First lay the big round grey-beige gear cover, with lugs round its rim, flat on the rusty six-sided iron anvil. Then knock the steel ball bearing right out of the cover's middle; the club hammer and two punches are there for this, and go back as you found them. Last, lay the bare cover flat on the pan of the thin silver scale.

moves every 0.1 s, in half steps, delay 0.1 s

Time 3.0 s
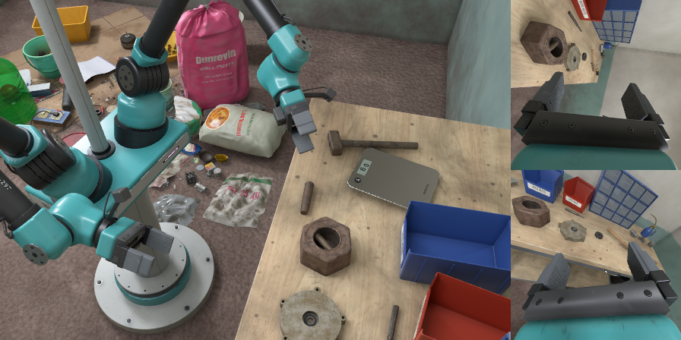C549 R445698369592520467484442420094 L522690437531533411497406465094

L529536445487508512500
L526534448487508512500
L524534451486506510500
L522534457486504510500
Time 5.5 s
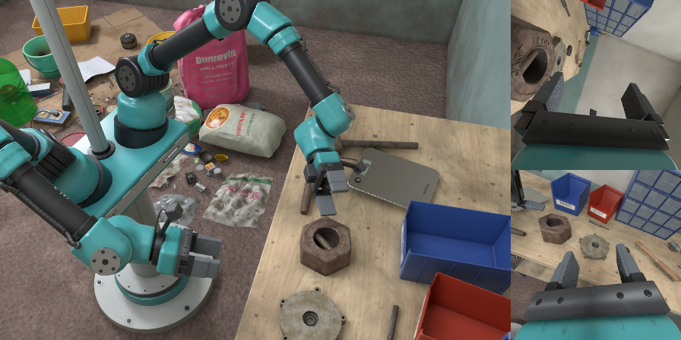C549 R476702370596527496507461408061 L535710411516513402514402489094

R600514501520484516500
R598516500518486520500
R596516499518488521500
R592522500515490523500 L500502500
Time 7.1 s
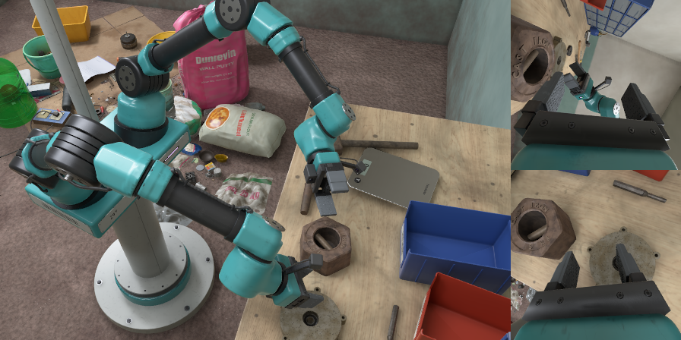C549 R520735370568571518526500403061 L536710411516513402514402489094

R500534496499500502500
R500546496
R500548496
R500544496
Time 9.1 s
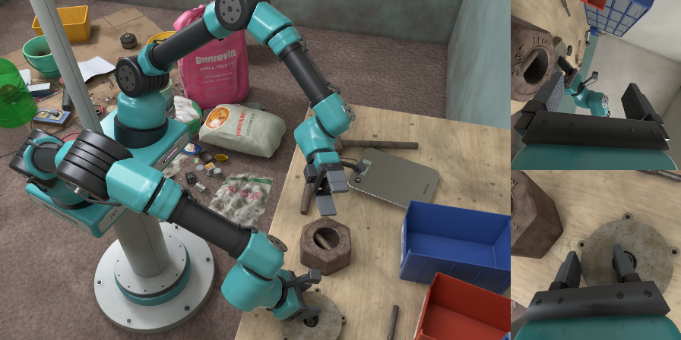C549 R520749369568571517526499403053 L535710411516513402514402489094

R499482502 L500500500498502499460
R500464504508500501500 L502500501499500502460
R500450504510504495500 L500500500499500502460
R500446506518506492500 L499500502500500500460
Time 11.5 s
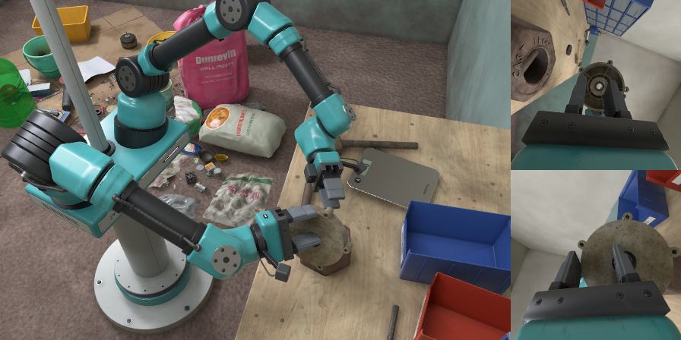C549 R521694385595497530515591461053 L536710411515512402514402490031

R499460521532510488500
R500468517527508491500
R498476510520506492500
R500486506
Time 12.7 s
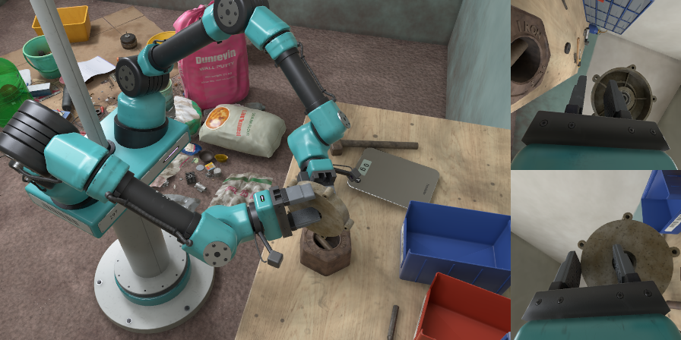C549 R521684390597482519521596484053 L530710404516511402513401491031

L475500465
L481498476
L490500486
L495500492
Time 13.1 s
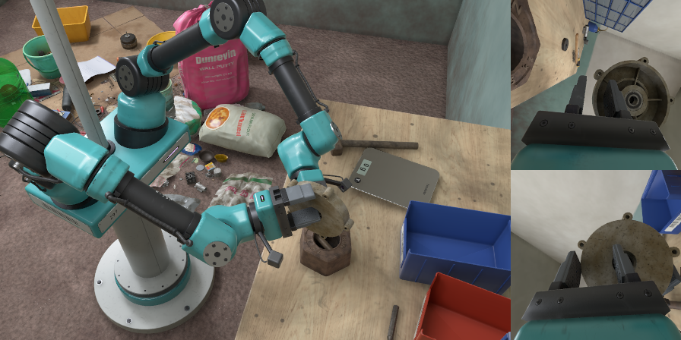C549 R521684390597482519521596484053 L525710397517511402513401491031

hold
hold
L500500500500500500469
R500498500503500499500
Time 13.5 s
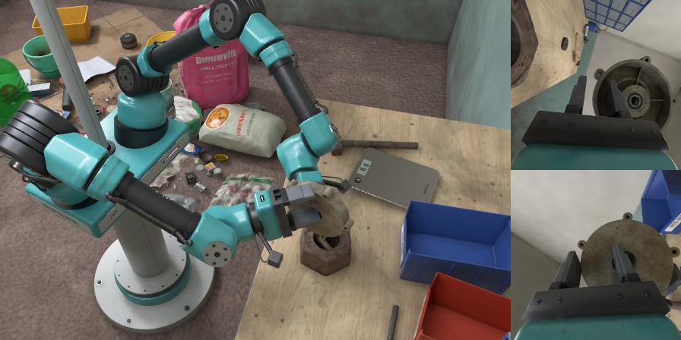C549 R521684390597482519521596484053 L525710396517511402513401491030

hold
R500500500
hold
hold
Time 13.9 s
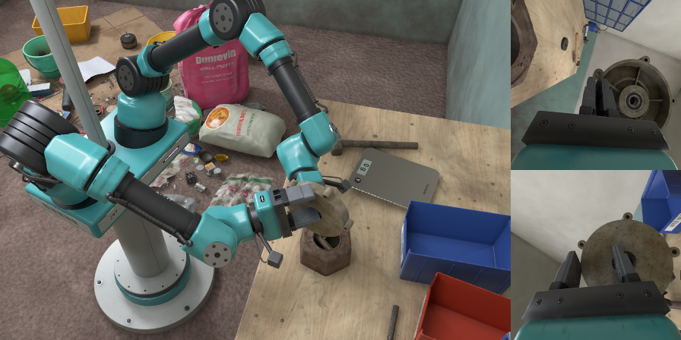C549 R521685390597482519521596484053 L525710396517511402513401491007

R500498500501500498515 L501502503500500500500
hold
hold
hold
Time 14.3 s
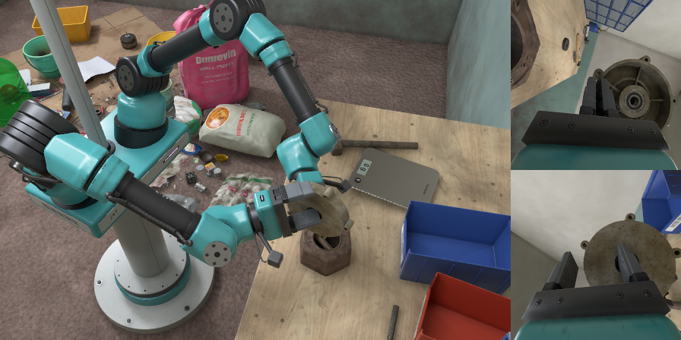C549 R521684390596481519522596484068 L525711397517511402513401491006

R497502497
R487500483
R476500466497498501474
R470500459493494502500 L502498501501502496500
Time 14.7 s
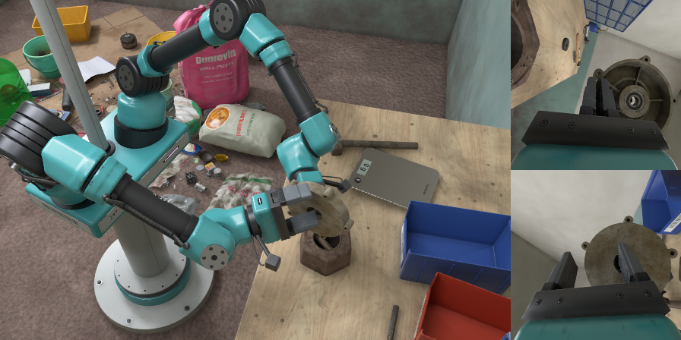C549 R519684388596481519522596484068 L525710397517511402513401491006

R471502462486490503500 L504498500503504492500
R480502473480484503500 L510496502505506487500
R486504486475480504500 L516496504510510480500
R489506494473478505500 L519496505513514475500
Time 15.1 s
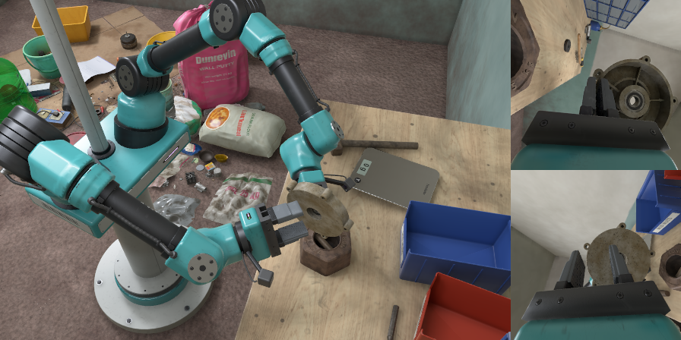C549 R514685381594486530522594475042 L526710397514513402505401487006

R491504495470478506500 L522496504515516471500
R493504495470476506500 L524496505514516469500
R492506497470476506500 L523496506514516469500
R491508497470478506500 L523494506515514471500
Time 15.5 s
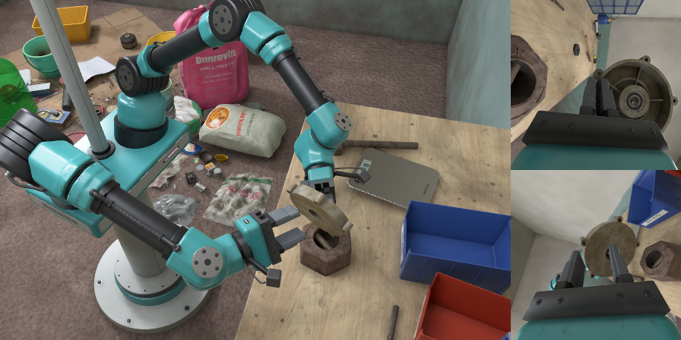C549 R512686380588499548524588459042 L531710398506522403481405477006

R491506497470478506500 L525494507515514471500
R491504495471476504500 L526494505516516469500
R491506495471476504500 L524496505516516469500
R489506494470476506500 L522496504513516471500
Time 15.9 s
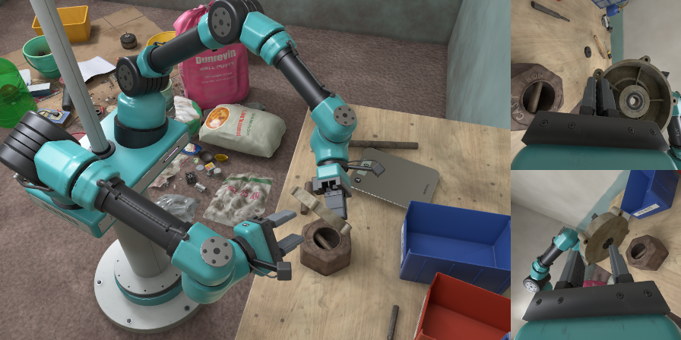C549 R510688378578514561529578445042 L536709399501533406457415470006

R491506497470476506500 L521500506513516471500
R491506495470478506500 L519506505516516469500
R490506492471478504500 L518510504516516469500
R490508492471476504500 L515518506515516471500
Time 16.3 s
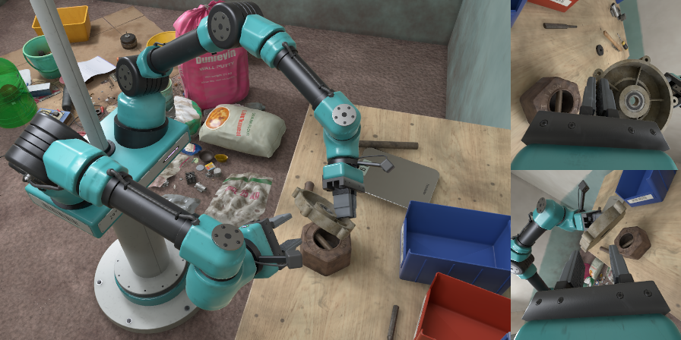C549 R507689377565532569537566434042 L541710400498544410434432468006

R489508494472476507500 L513522505513516471500
R489506494470476506500 L511524504513516471500
R490506492470476506500 L511524504515516471500
R491508490470478506500 L511524504515514471500
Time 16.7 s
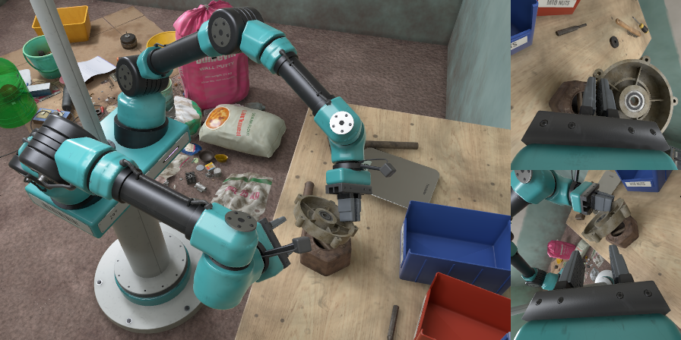C549 R505691375551549570547552429042 L544715401499554416417453471006

R490506492471478504500 L512524502516514469500
R488506491471476504500 L509524503516516469500
R489508490470476506500 L509524503515516471500
R491508490470478506500 L511524504512516473500
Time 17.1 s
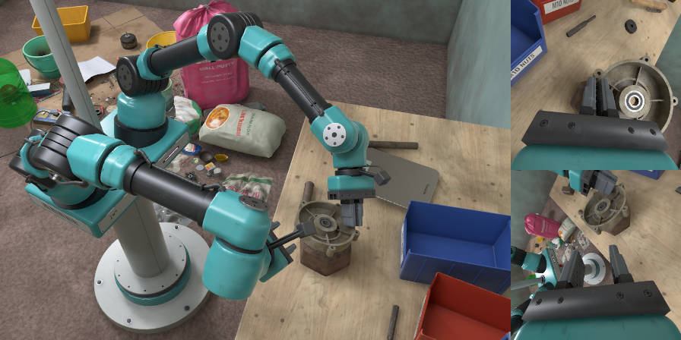C549 R502692373537566565558538428042 L546720402503564423405477477006

R491506490470478506500 L511522504512516473500
R490506488470476506500 L509518503512512479500
R489506490473478505500 L508512503508508484500
R494504493484486503500 L504506501505504491500
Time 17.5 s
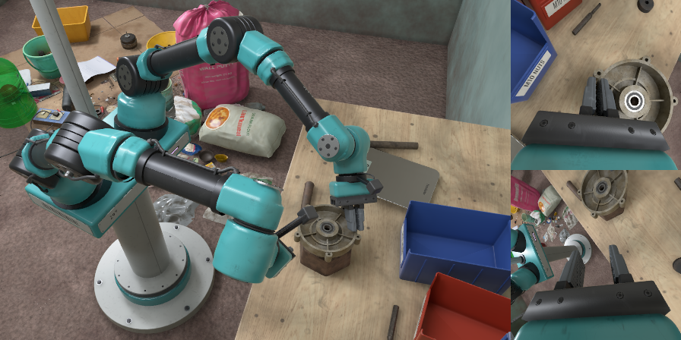C549 R500693371523581554569526432042 L548725403508570429401497486006

hold
L500498500499500502500
hold
hold
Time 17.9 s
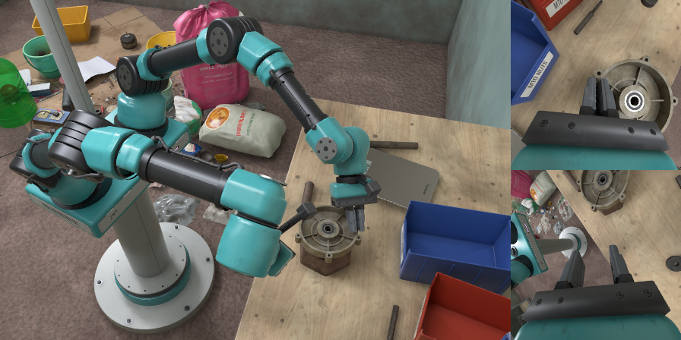C549 R500694370520583551572523434042 L549726403509570430401501488006

L499506502
L499516504501500503500
L500520504
L501520503
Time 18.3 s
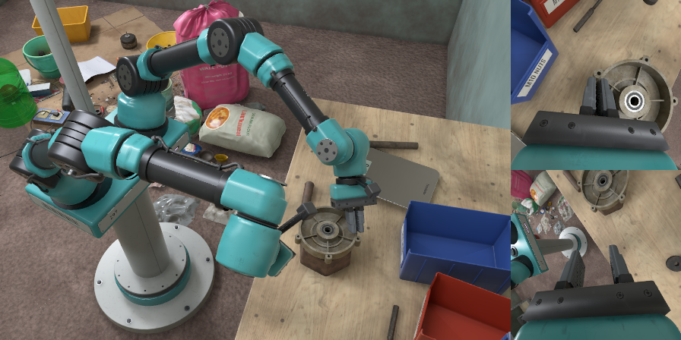C549 R500694370520583552572523434042 L549728403509571430401500488006

L501516503
L500514500500500500522
hold
hold
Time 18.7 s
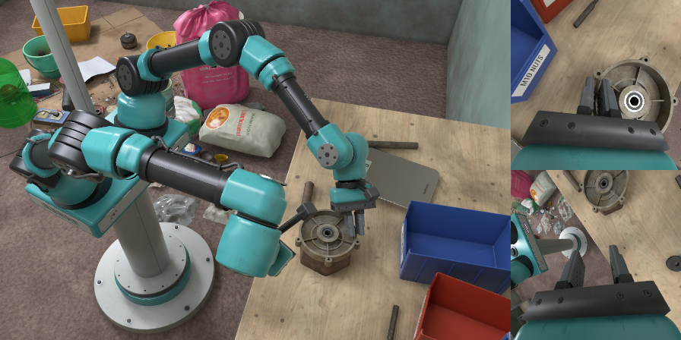C549 R500694370520583552572523434042 L549731404509571430401500488015

hold
hold
hold
L501480503
L504458508503504499506
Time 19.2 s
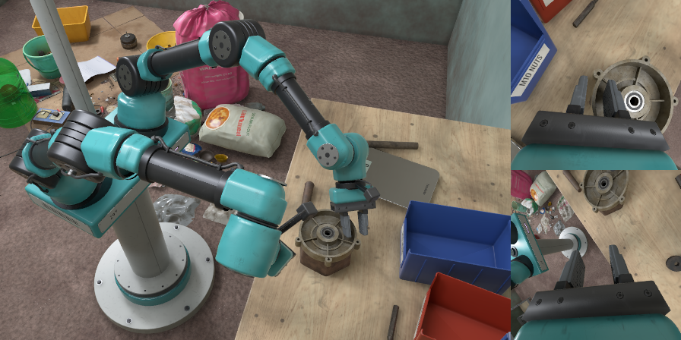C549 R500694370520583552572523434042 L549731404509571430401500488028

L508448520505510498500
L513456535507516494500
L520464550507524492500
L523476560512530490500
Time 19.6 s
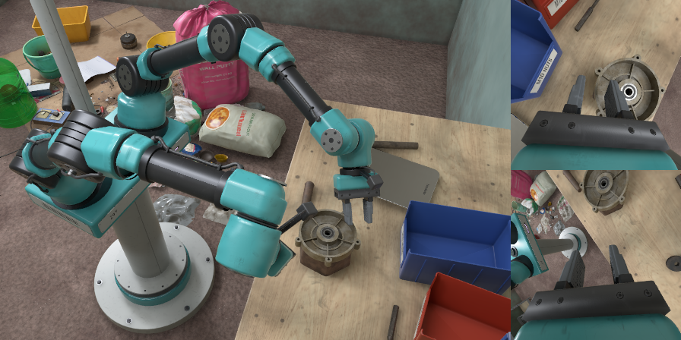C549 R500694370520583552572523434042 L551722408506573432400503494034

L525484565513532488500
R500500504497500501500 L524484567513534488500
R507506522495496502500 L526486567512534490500
R514510543491492501500 L526486567512534490500
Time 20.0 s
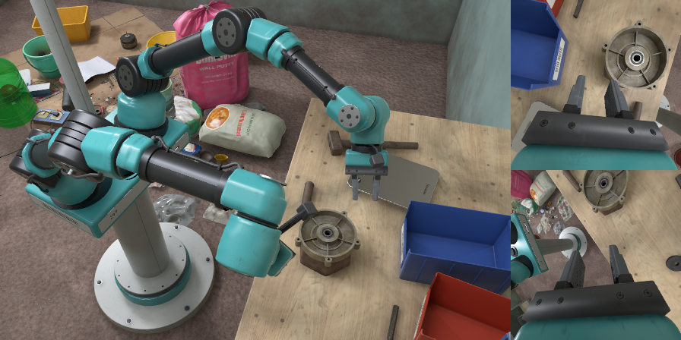C549 R500694370520584551572523434042 L556717422497578438402511519034

R522516568487490501500 L526486567513534488500
R525518584484488503500 L526484567513532488500
R529520594482486504500 L527486565512532490500
R531522595482486504500 L527490565512534490500
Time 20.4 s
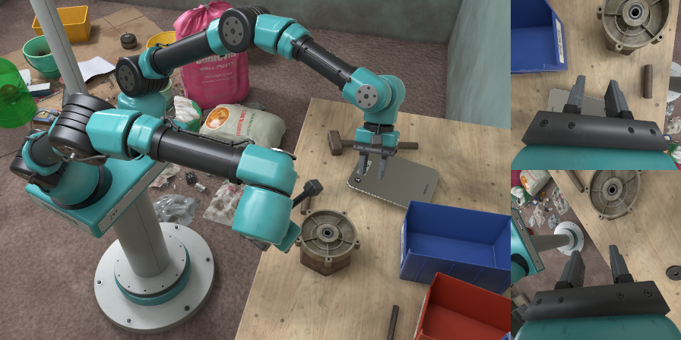C549 R504697384515588545576518438042 L561714436489584447412516544034

R530522597482484504500 L527498565513534488500
R530522597480484503500 L527506565513534488500
R530520597480486503500 L527518565513532488500
R530522597482486504500 L526528563513532488500
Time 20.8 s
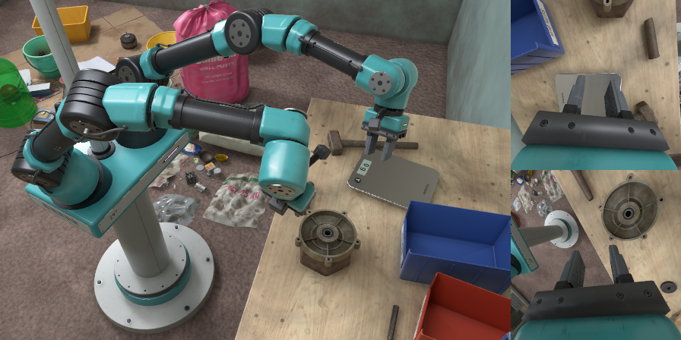C549 R510702405508594532582512445042 L567713451485590459427518566034

R530520597482484504500 L524534562515534488500
R531522595482484504500 L525538560515534488500
R532522597482484502500 L527538561513534488500
R531522595482484502500 L527536561513532488500
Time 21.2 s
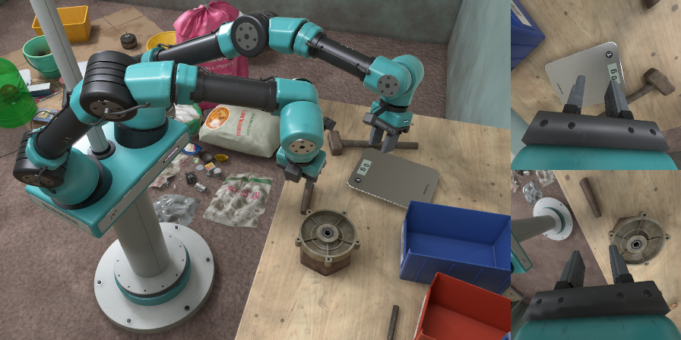C549 R517706426502598519588507453042 L573720464485595472448516584034

R528530585480486503500 L527536561513532488500
R524540573480486503500 L527536561513534488500
R519558554482486504500 L526536563512534490500
R510576529482484504500 L527534561512532490500
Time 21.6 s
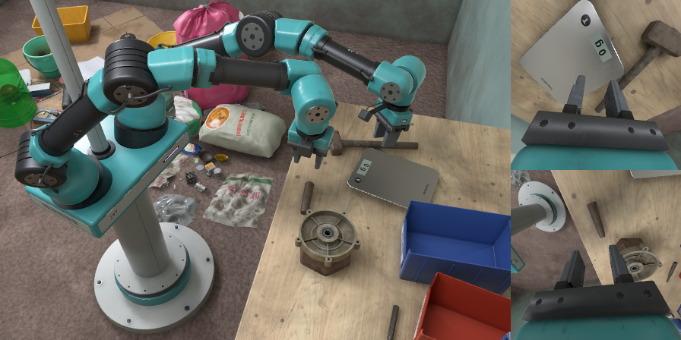C549 R523713444499600505593503463042 L578728478488598485472511595034

R506590513482484502500 L527534559513532488500
R502594501482486502500 L525532554511530487500
R500580496486490503500 L521526546510526491500
R501560498489492502500 L517520536507520494500
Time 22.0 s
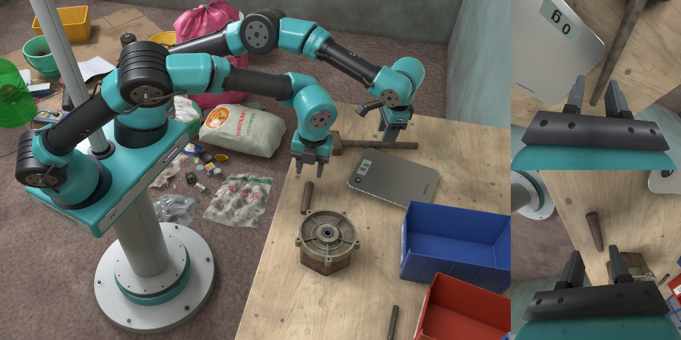C549 R525731448497600491596501474042 L584735491494600496496504600034

R501532498 L508510518504510495500
R500512500498498499500 L504504508
hold
hold
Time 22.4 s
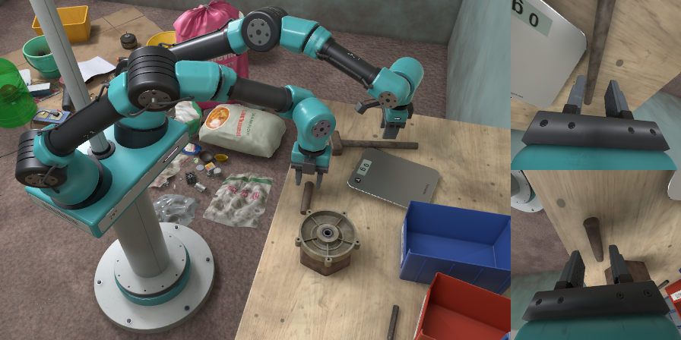C549 R525740448496599486597501477042 L586738496497600500506500600034

R500514500 L505514498
R500532500500498500500 L512528496
R503546499 L514542497
R502548501 L511544498503500499500
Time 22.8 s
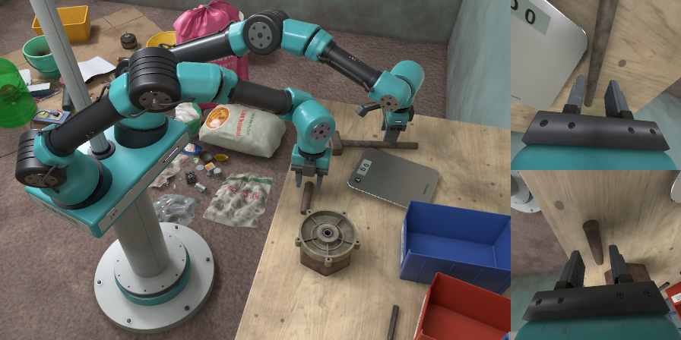C549 R525743448496599486598500478042 L588741495497600500506500600034

R502544501 L507544498
R500534500502500501500 L503536499
R500524500 L500526500
R500514500 L500516500
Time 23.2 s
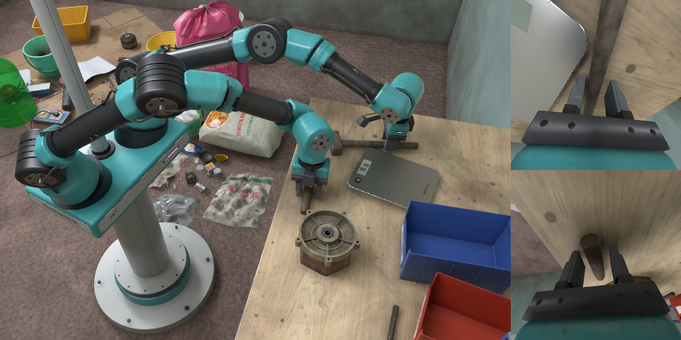C549 R525752448496599486598501478042 L589750495498600501506499600034

R500506500 L500508500
hold
R500500500
R500500500500500500460 L500500500500500500466
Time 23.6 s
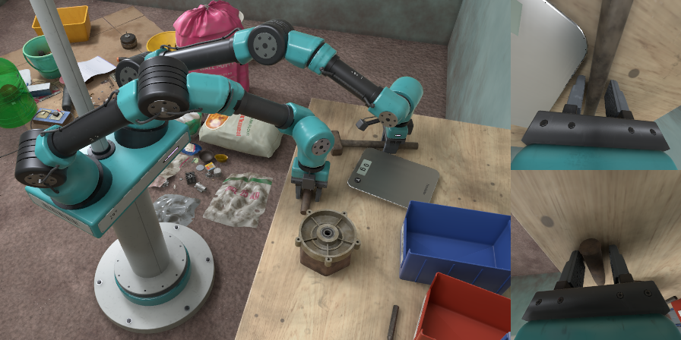C549 R525754448496599486598501478042 L589752495498600501506499600034

R500500500500500500460
R500500500500500500460
R500500500500500500467 L499500502
hold
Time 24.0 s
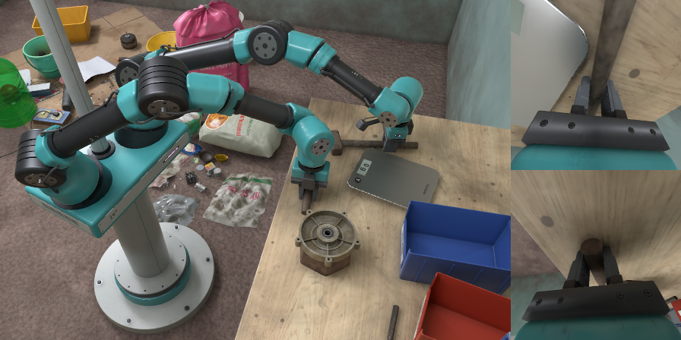C549 R525754448496599486598501478025 L589752495498600501505499600021

hold
R500498500 L499500502497502501500
R500490500 L499496502491502501500
R500476500 L499492502481500499500
